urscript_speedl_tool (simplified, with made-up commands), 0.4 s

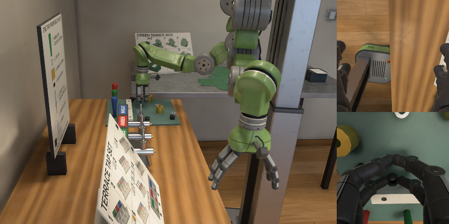R -109 605 1566, 0 100 0, 15 0 -99, 0, tips 18 -5 146, 18 6 145, -18 15 146, -18 -15 146. L 203 459 673, 0 100 0, -100 0 -7, 126, tips 18 74 147, 18 -74 147, -18 -74 147, -18 74 147. Base. Camera 648, 2 39 92, 100 -4 0

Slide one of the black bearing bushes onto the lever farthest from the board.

right: speedl(in_tool([0.001, 0.001, -0.023, 0.00, 0.00, 0.00]), a=5)
right: rq_move(254)
right: set_thumb([0.000, -0.024, 0.010])
right: set_index([0.000, 0.032, 0.015])
right: set_middle([0.000, 0.032, 0.014])
right: set_ring([0.000, -0.032, 0.013])
left: speedl(in_tool([0.000, 0.000, 0.000, 0.00, 0.00, 0.00]), a=5)
left: rq_move(0)
left: set_thumb([0.000, 0.000, 0.000])
left: set_index([0.000, 0.000, 0.000])
left: set_middle([0.000, 0.000, 0.000])
left: set_ring([0.000, 0.000, 0.000])
set_base([0.000, 0.000, 0.000])
